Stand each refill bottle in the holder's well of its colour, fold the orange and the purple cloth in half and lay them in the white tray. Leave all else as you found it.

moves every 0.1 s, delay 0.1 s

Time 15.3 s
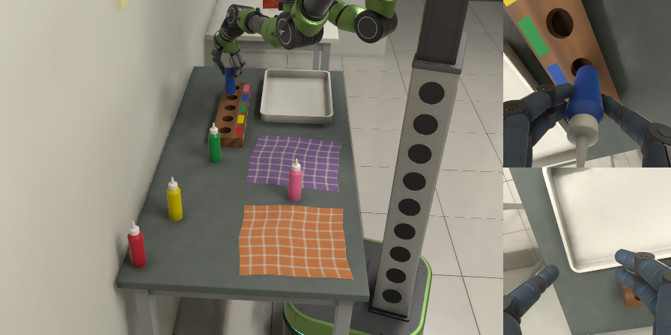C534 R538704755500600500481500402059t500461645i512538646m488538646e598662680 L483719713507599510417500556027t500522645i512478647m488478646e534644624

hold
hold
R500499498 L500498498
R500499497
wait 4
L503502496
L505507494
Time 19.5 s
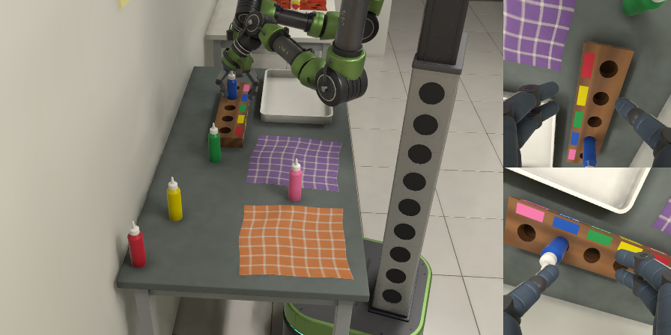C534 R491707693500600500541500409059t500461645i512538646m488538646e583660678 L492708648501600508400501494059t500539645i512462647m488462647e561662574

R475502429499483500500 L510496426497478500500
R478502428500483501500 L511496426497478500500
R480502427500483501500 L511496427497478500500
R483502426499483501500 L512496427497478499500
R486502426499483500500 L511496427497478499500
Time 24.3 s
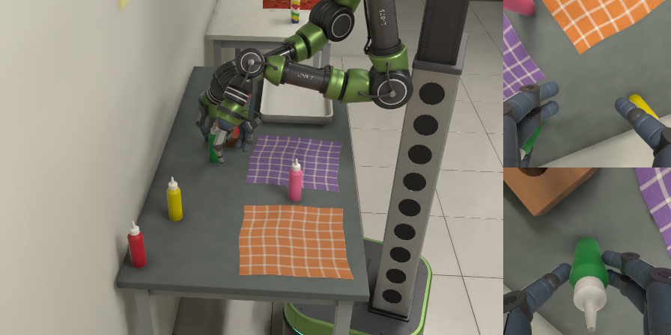C534 R473732625500600500582500443030t500476646i512523647m488523647e560650656 L485706565498600503438501421059t500539645i512462647m488462647e581660575

Rt500507498i500495499m500496499 L450503446501488503500
Rt500514495i500492497m500492497 L450503446500488503500
R502499501t500517494i500489496m500489496 L450502447500488503500
L451502447500488503500
R502498501i500488497m500489497 L451502447500488503500
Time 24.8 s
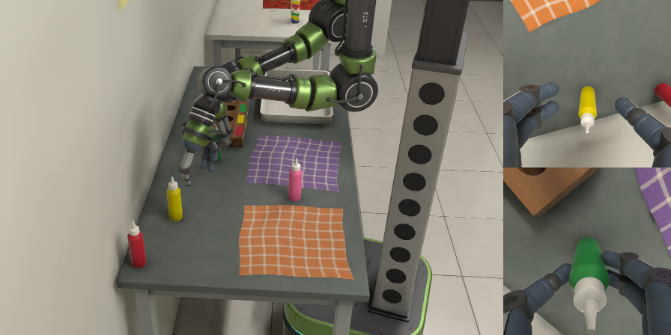C534 R474732625500600500582500443027t500478645i512523646m488522646e560650656 L464708543495600504452501412059t500539645i512462647m488462647e558662574

R501496500 L451502447501488503500
R501490500 L451502448501488503500
R501483501 L452502449500488503500
R502471509 L456502452500489502500
R504461519 L462501458500491502500
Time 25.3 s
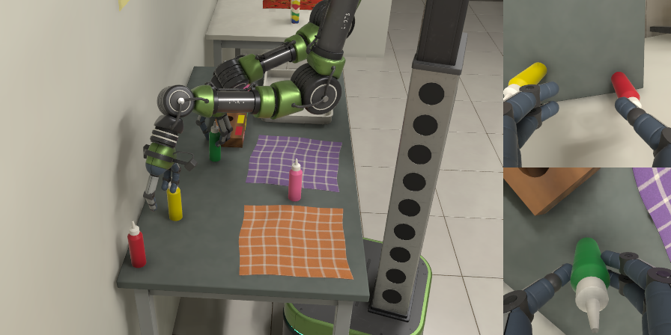C534 R474730625500600500582500443027t500478645i512523647m488522646e561651656 L445710524491599504465501406059t500539645i512462647m488462647e539659567

R506464537 L471500469500493502500
R509474552 L480499479
R511485564 L489499489499497501500
R512491569
R511494570
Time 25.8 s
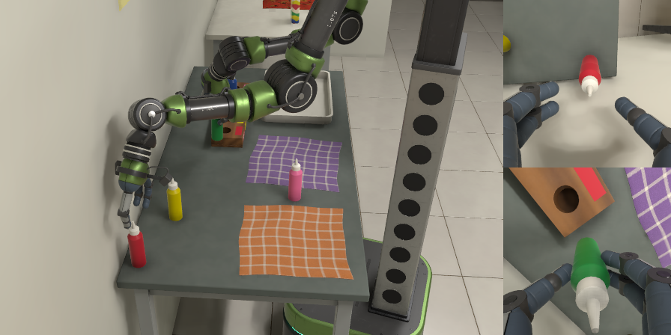C534 R476718642500600500582500443027t500478645i512523647m488522646e572657667 L433710512489599504475501403059t500539645i512462647m488462647e524653560

R511495570
R511495570
R511495570
R511496570
R511496569
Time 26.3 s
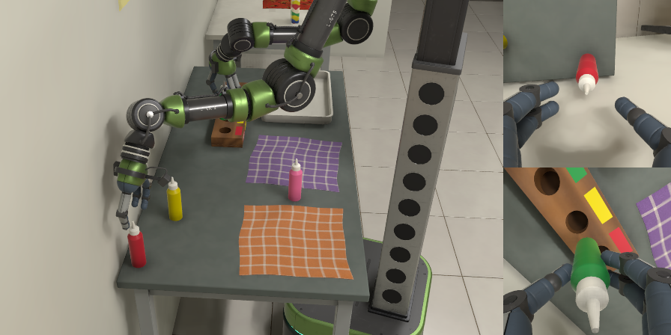C534 R480717670500600499582499443027t500478645i512523647m488522646e581660676 L433710511489599503475500403059t500539645i512462647m488462647e524653560

R510498563t500514496i500487496
R509501553
R507506535
R505510519
R503509508
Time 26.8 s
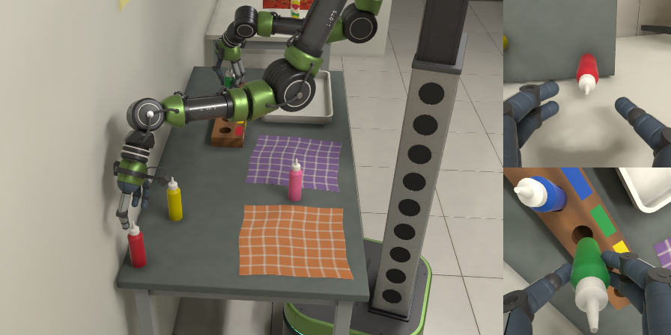C534 R484717691500600499583499443027t500478645i512523647m488522646e585661679 L433710512489599503475500403059t500539645i512462647m488462647e524653560

R502505503501500500500
R501501501
hold
hold
R500503501
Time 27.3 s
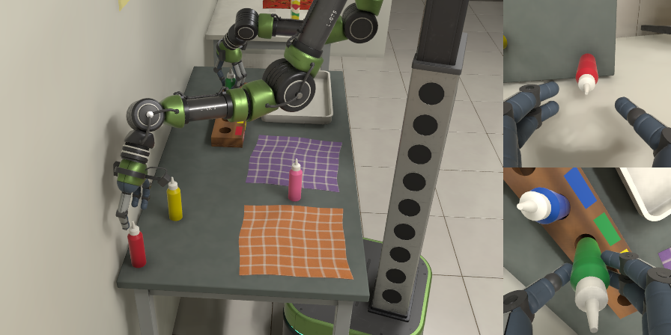C534 R484719692500600500583500444027t500478645i512523647m488522646e585661679 L433710511489599503475500403059t500539645i512462647m488462647e524653560

R499508502499500500500
R498514503
R499519502
R500521502
R501521501
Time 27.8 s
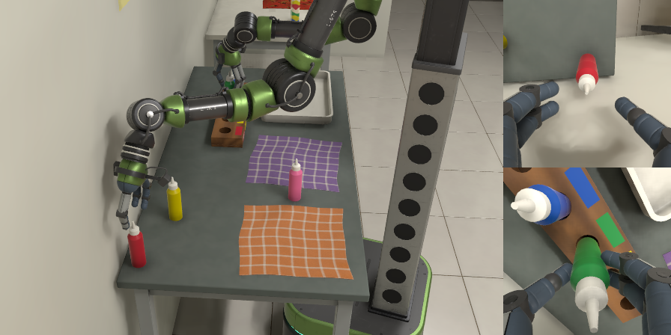C534 R483723693501600500583499444027t500478645i512523647m488522646e584660679 L433710511489599503475500403059t500539645i512462647m488462647e524653560

R501517501
R501512500
R501507500
hold
hold
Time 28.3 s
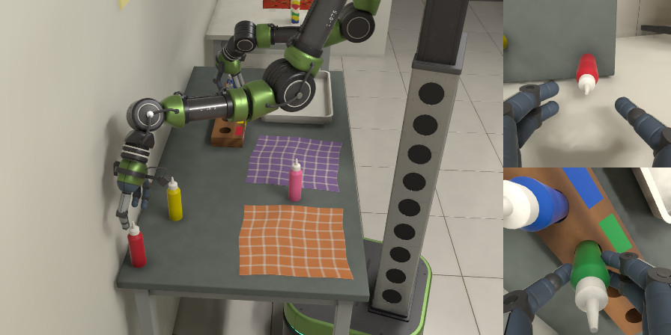C534 R483730693501600499582499443027t500478645i512523647m488522646e583660679 L433710511489599503475500403059t500539645i512462647m488462647e524653560

hold
R501499501t500510497i500490497m500491497 L501506500t500496500i500504500m500504500
R501497501t500503499i500497499m500497499 L500514501500500501500t500495500i500505500m500505500
R501496501t500499500i500501500m500501500 L500528501i500505500
R501494501t500498500i500502500m500502500 L500539501t500495500i500505500m500505500
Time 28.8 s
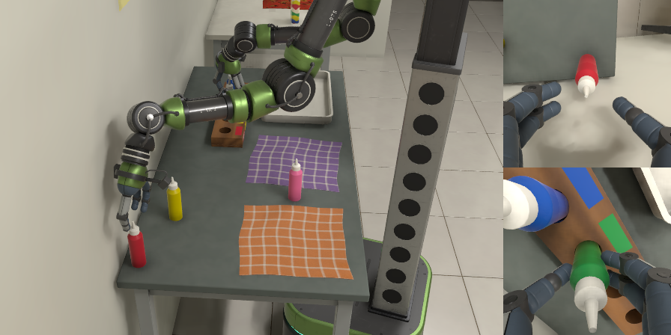C534 R483730693501600499583499444029t500477645i512523647m488523646e583660679 L433715511488599503475500403052t500535645i512466647m488466647e524653559

R501489500t500497500i500503500m500503500 L500543501m500503500
R502481499t500496500i500504500m500504500 L501540501m500503500
R502468495499498500500t500487500i500511500m500512500 L501530501t500495499i500504499m500504499
R503456488499496500500t500486500i500512500m500513500 L501520501t500499500i500501500m500501500
R504456472500492500500t500489500 L501511501
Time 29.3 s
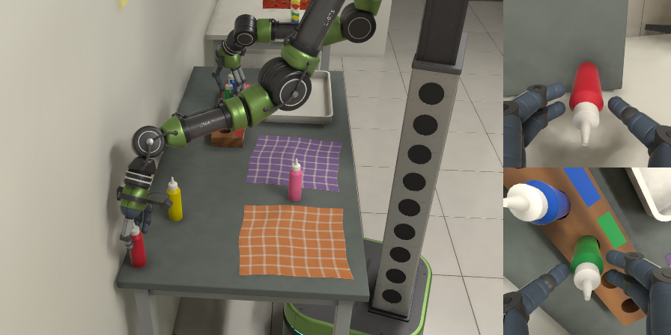C534 R483721692500600499583499445049t500466646i512533647m488532647e584661679 L432729512488599503475500403042t500530645i512470646m488470646e521651558

R505463455500488500500
R506476441500484500500
R507487433500482500500 Lt500501500
R508494430500481500500
R510497429499481500500
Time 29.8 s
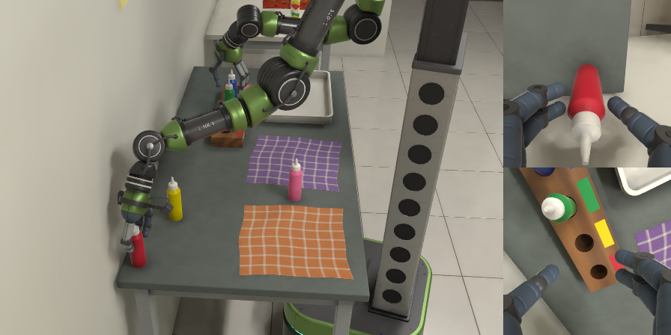C534 R485711669500600500593500463059t500461645i512538647m488538646e586661676 L432731512488599503475500403044t500531645i512470647m488470647e521651558

R512498430499480500500
R515499430499480500500
R519499431499480500500
R522499431499480500500
R526498432499480500500
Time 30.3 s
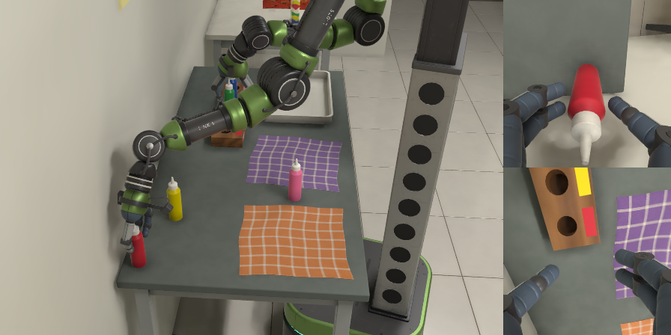C534 R490711641500600500599500490059t500461645i512538647m488538646e587661673 L432731512488599503475500403045t500531645i512470647m488470647e521651558

R529498434499481500500
R532498435499481500500
R534498437499482500500
R538499439500481500500
R541499440500481500500
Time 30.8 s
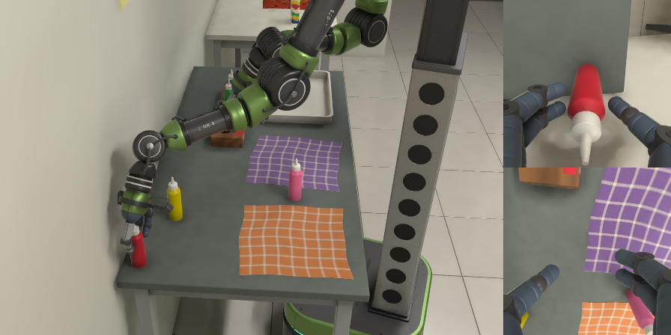C534 R500710617500600500599500513059t500461645i512538647m488538646e588661670 L432731512488599503475500403045t500531645i512470647m488470647e521651558

R544499442499480500500
R546498444499480500500
R548498446499479500500
R548498448499480500500
R545499453499481500500
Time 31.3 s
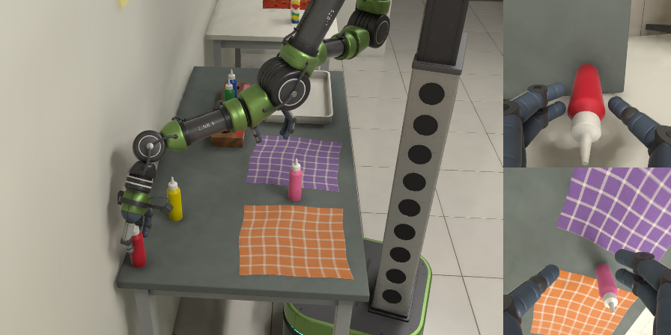C534 R519710592500600500590500543059t500461645i512538647m488538646e590661666 L432731512488599503475500403045t500531645i512470647m488470647e521651558

R540499459499484500500
R531499469499487499500
R522499479500491499500
R513499488
hold
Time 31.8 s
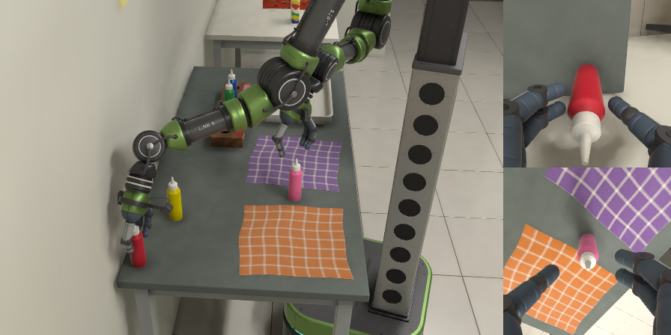C534 R531710579500600500582500558059t500461645i512538647m488538646e590660663 L432731512488599503475500403045t500531645i512470647m488470647e521651558

hold
hold
hold
R501507500t500504500i500496500m500496500
R502515498t500505500i500495500m500495500
R503529497500500501500t500505500i500495500
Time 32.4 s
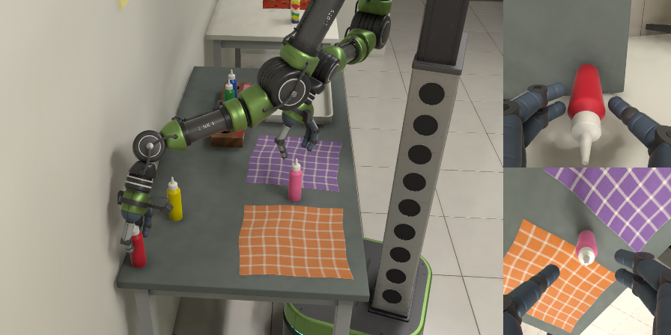C534 R531712578501600500581500558055t500464645i512535647m488536647e590660663 L432731512488599503475500403045t500531645i512470647m488470647e521651558

R503540496t500505500i500495500m500495500
R502544498i500498500m500498500
R502542499t500508499i500494499m500494499
R501532500t500503500i500497500m500498500
R501522501t500499500i500499500m500499500
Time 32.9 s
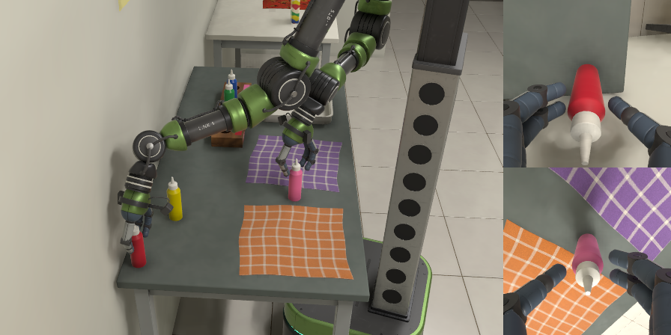C534 R532726577500600500581500558043t500470645i512530646m488530646e590660662 L432731512488599503475500403045t500531645i512470647m488470647e521651558

R501512501
Rt500498500
hold
hold
hold
R501500500t500505500i500495500m500495500 Lt500496500i500505500m500505500
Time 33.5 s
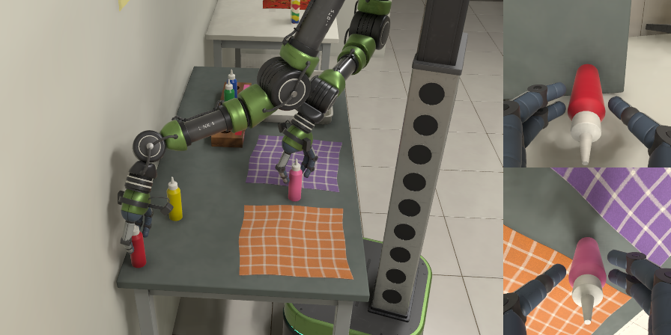C534 R532731577500600500581500558044t500469645i512530647m488530646e589660661 L432731512488599503475500403045t500531645i512470647m488470647e521651558

R501501500 L501500500
Ri500495500 Lt500496500i500505500m500505500
R501501500t500505500i500495500m500496500 L501501500t500496500i500505500m500505500
Rt500505500i500495500m500496500 Lt500496500i500505500m500505500
R501501501i500495500m500496500 Lt500496500i500505500m500505500
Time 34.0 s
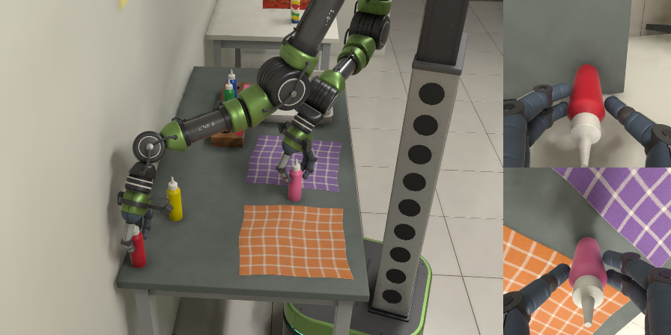C534 R532731577500600500581500558031t500475645i512523647m488524646e589660661 L432731512488599503475500403032t500526645i512476647m488476647e520651558

R502501501t500499500i500498500m500496500 L501500501t500496500i500505500m500505500
R502502501t500503499i500497499m500498499 Lt500498499i500502499m500502499
R501501501t500509497i500494498m500495498 Lt500492498i500506498m500506498
Rt500516495i500490497m500492498 Lt500486496i500510497m500509497
R501499500t500516495i500489497m500490498 L502499500t500485495i500511497m500511497
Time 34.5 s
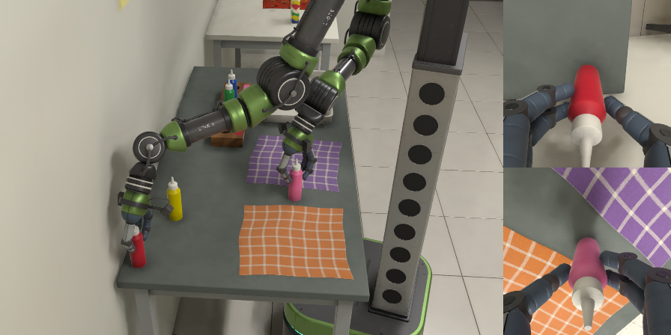C534 R532732577500600500581500558028t500476645i512522646m488522646e589660661 L432732512488599503475500403029t500525645i512479646m488479646e520651558

R501498500m500490497 L502498500t500485495i500512497m500511497
Rm500489497 L502497501m500512496
R501496501i500488496 L501495501i500512496
R501490501 L501490501
R502481503 L501481502
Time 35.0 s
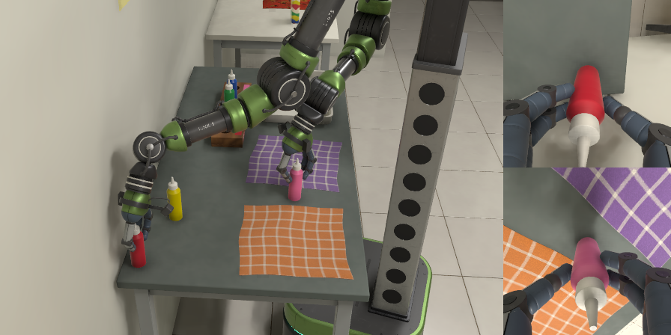C534 R532731577500600500581500558027t500478645i512522646m488523646e589660661 L432731512488599503475500403027t500523645i512479647m488479646e521651558

R504469512499502500500 L502469510500501500500
R506461525499505500500 L502460522500503500500
R510467544500510500500 L503465541500505500500
R512479559500513500500 L504477557500507500500
R514490570500516500500 L505488568500509500500
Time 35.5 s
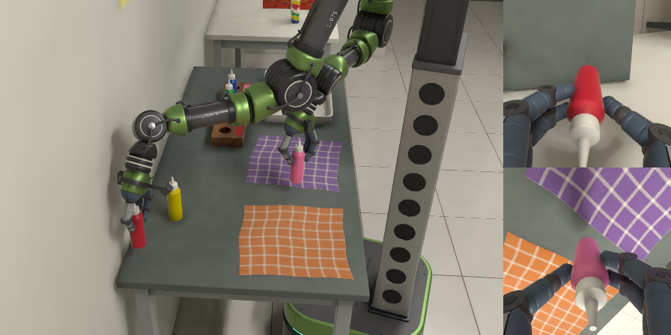C534 R533720586500600499585501553027t500478645i512522646m488523646e593661668 L433720519488599503472500404027t500523645i512479647m488479646e525654562

R515495574500516500500 L504494572500509500500
R515497575501517500500 L505496573500510500500
R515498574501517500500 L506497573501509500500
R512499575501518500500 L508498572501509500500
R510499576500519500500 L509498572501510500500
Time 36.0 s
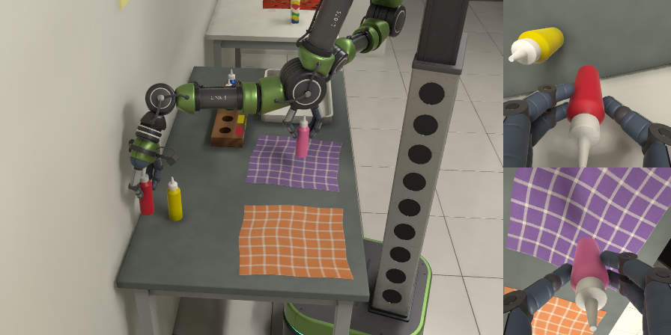C534 R539718615500600499595501532027t500478645i512522646m488523646e606661688 L434718548489599505460500408027t500523645i512479647m488479646e533657571

R505499576500521500500 L512498573500510500500
R501499576500522500500 L514497573500510500500
R496498575501523500500 L518498572500509500500
R492498575501524500500 L520498571501510500500
R488498573501526500500 L522498570501510500500
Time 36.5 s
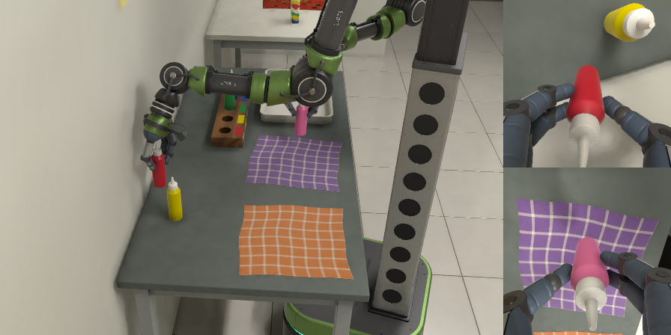C534 R540718646500600499600500503027t500478645i512522646m488523646e624656699 L440717577489599506448499414027t500523645i512479647m488479646e540659577

R484499571501526500500 L524498569501510500500
R480499569501526500500 L526498568501510500500
R476499567501526500500 L528498567501509500500
R471499566501526500500 L530498566500509500500
R467499565501525500500 L533498565500510500500
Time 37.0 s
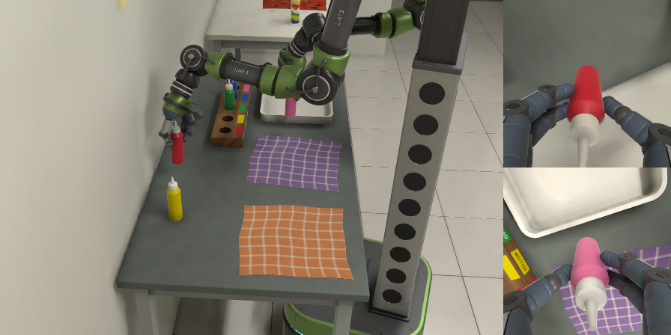C534 R533717674500600498595499468027t500478645i512522646m488523646e634655687 L450717605490599507437499422027t500523645i512479647m488479646e545660581

R462498565501523500500 L536498564501510500500
R458498564501520501500 L538498563501510499500
R454497561501516501500 L539498562501509499500
R450498559502512500500 L540498561500509499500
R447497557501509500500 L541498561500509500500
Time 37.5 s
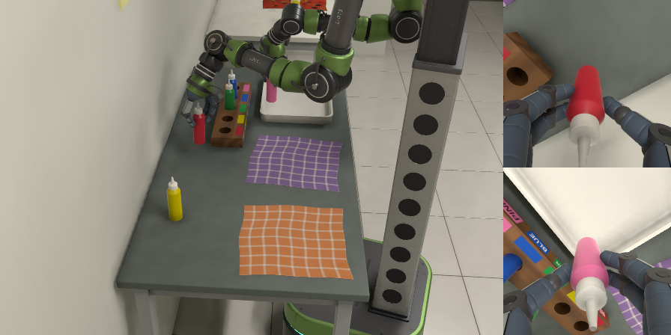C534 R515717701500600499581499441027t500478645i512522646m488523646e614660675 L466716633491599508427499432027t500523645i512479647m488479646e549661584

R446497556501508500500 L541498560501510500500
R447497555501507500500 L538500554501509500500
R448497554501507500500 L532502546501507499500
R452498549501506501500 L522507531500505499500
R458500543501505501500 L512510517
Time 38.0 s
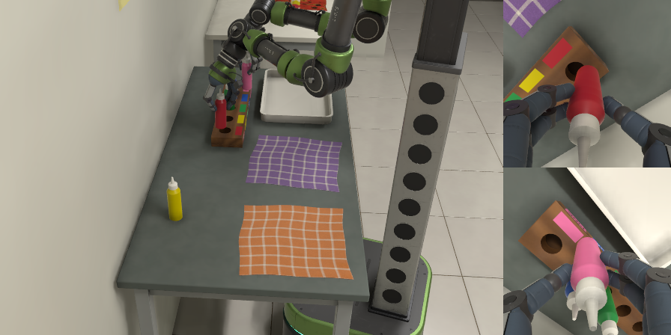C534 R496717721501600499575499433027t500478645i512522646m488523646e593662680 L479717652492599509420499440027t500523645i512479647m488479646e550660588

R472506529 L506509506
R484509515
R495509505 L502501499501500500500
hold
Rt500512496m500488496
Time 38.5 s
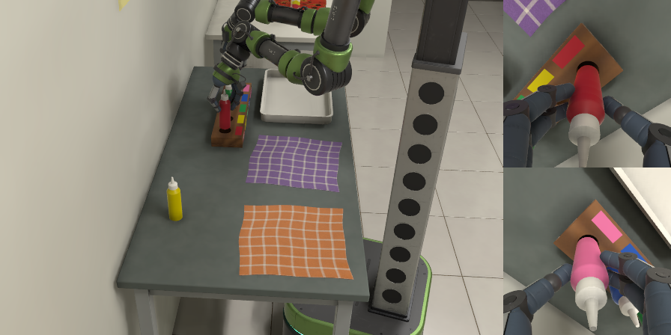C534 R487720731500600500572500431027t500478645i512522646m488523646e580659686 L481720655493599510419500441027t500523645i512479647m488479646e550660590

hold
R500499499500501500500
hold
hold
hold
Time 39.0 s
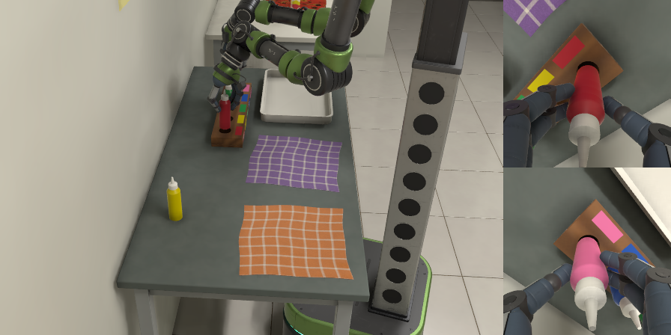C534 R487720731500600500572500430027t500478645i512522646m488522646e580659686 L481720655493599510419500441027t500523645i512479647m488479646e550660590

hold
hold
L501499498
R501499498
hold
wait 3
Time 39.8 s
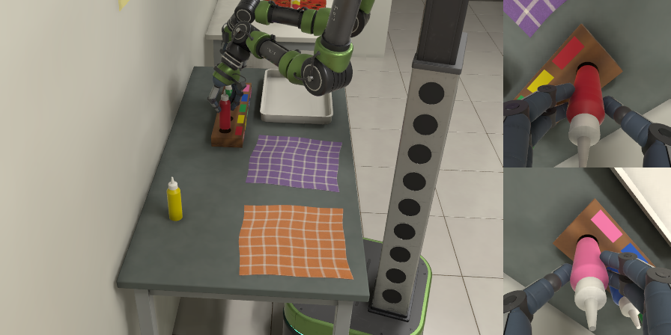C534 R487720730500600500572500430027t500478645i512522646m488522646e580659686 L481720655493599510419500441027t500523645i512479647m488479646e550660590

R501502500 L500503499
R501507500499500500500 L500508499501500500500
R500513500 L500513499
R500517500 L500517499
R500518499 L501519499501500500500
R501517499 L501519499
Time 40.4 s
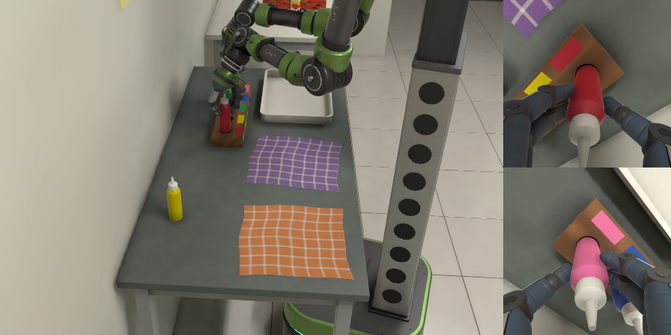C534 R487725731500600499572499430027t500478645i512522646m488522646e579659687 L481724655493599510419501441027t500523645i512479647m488479646e550660590

R501513499 L501515499
R501508499 L501510499
R501504499
hold
hold
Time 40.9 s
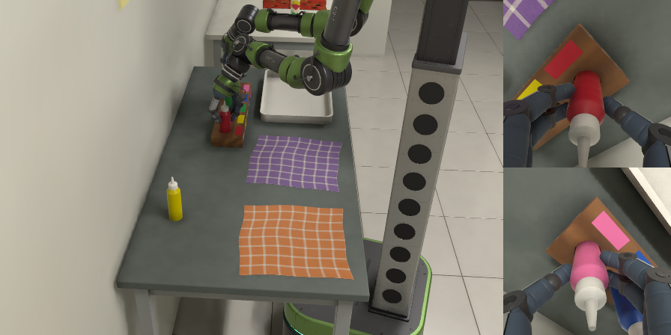C534 R487730730500600499572499430027t500478645i512522646m488522646e578659687 L481730655493599511419501441027t500523645i512479647m488479646e550660590

hold
Rt500506498i500494498m500494498 Lt500493498i500506498m500506498
R501497500t500501500i500500501m500500501 L500497500t500499500i500501500m500501500
R501496500t500499500i500502500m500502500 L500496500t500502500i500499500m500498500
R501493499t500498500i500503500m500503500 L500494500t500503500i500497500m500497500
R500487499t500496499i500504499m500504499 L501488499t500503500i500496500m500496500
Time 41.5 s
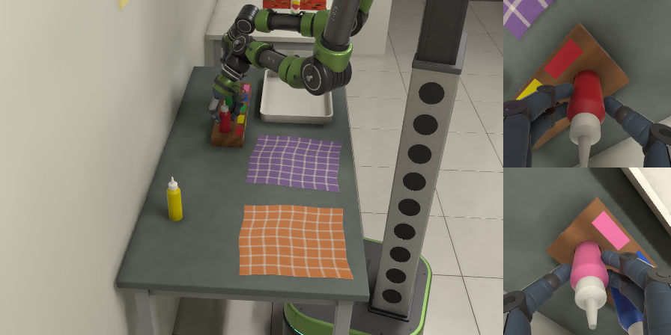C534 R487729731500600499572499430031t500476645i512524647m488525647e579659687 L480729655493599511419501441031t500526645i512477647m488477647e549660590

R501479499t500492500i500509500m500508500 L501480499t500508500i500491500m500491500
R506464500500503500500t500486500i500513500m500512500 L501465498t500513500i500486500m500486500
R513451501500508500500t500488501m500511500 L500451495
R523448503501515500500 L496444483
R531454504501520500500i500504500 L492445469499500499500m500497500
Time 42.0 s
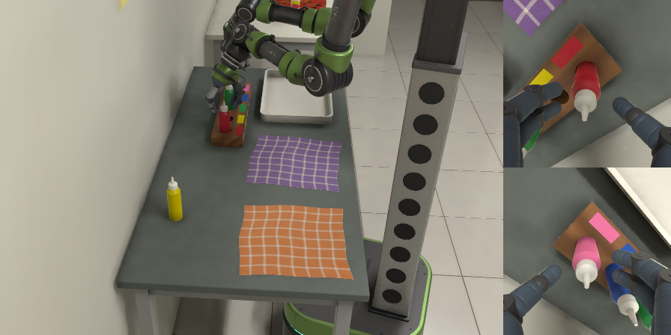C534 R490715731500600499567500425057t500462645i512536647m488536646e582660685 L480715653493599511419501441058t500538645i512464647m488463647e551660588

R534465505501522500500i500502500 L487460453498500499500
R532475505501521499500 L484477441
R525484504501516499500 L481492433497500499500
R517490502500512499500 L479499429497500499500
R510495501 L479503428497500499500
